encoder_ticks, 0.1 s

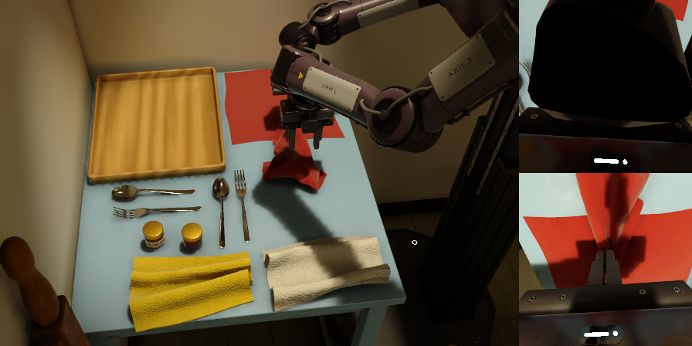R joints -18 6 3 93 -24 -73 -68, 334 -243 51, 0 0 -100, 100 0 0, 2. L joints 34 -2 -75 62 -67 -55 44, 335 -92 87, 0 0 -100, -100 0 0, 45. Torso joints 944. Base. Camera 548 810 1039, -8 -65 -75, -99 12 0
1838,2116,2076,3108,1780,1214,1277,2,2440,2020,1197,2754,1283,1427,2554,45,944,0,0,2048

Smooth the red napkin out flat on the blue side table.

1838,2116,2076,3108,1781,1213,1278,3,2435,2057,1185,2782,1362,1489,2497,38,944,0,0,2048
